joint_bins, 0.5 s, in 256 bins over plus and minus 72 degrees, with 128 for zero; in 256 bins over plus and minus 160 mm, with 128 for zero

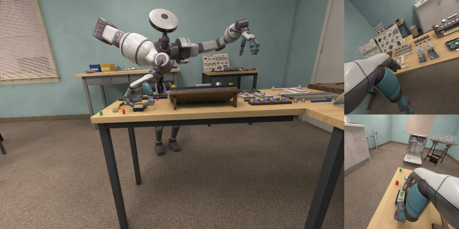R joints 142 34 -128 88 -106 94 -8, 861 -344 779, 36 -16 -92, -37 -93 2, 24, tips 24 27 134, 25 88 135, 9 54 88. L joints 107 110 -54 121 95 -66 16, 520 572 1019, 0 0 -100, -100 0 0, 119, tips 22 14 152, 30 -130 154, 6 -130 154. Torso joints 271. Base. Camera 1595 -401 969, -91 27 -31, 30 95 -5

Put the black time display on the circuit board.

135 128 132 136 133 137 130 20 128 129 128 128 127 128 128 128 123 128 128 128 128 128 128 128 255 128 128 128 128 128 128 128 128 128 128 128 128 128
